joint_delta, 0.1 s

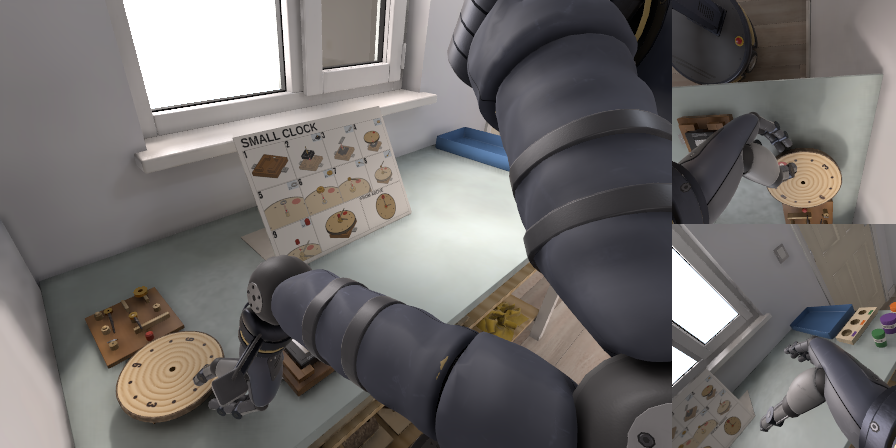R joints -25 32 16 133 66 -38 53, 435 -223 261, 36 88 -30, 92 -39 -3, 96, tips 15 -12 123, 21 106 124, 4 106 125, -13 107 122, -28 104 102. L joints -64 7 47 124 32 -58 -142, 51 565 49, 33 79 -52, 20 48 86, 24, tips 15 -27 125, 24 -66 126, 6 -67 126, -10 -40 66, -21 -39 60. Torso joints 742. Base. Camera -274 444 497, 84 -13 -52, -15 -99 0

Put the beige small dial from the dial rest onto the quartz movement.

R500500501501500499502500 L515513494472499508496499t500500500i500500500m500500500r500500500l500500499 T499 B500500500
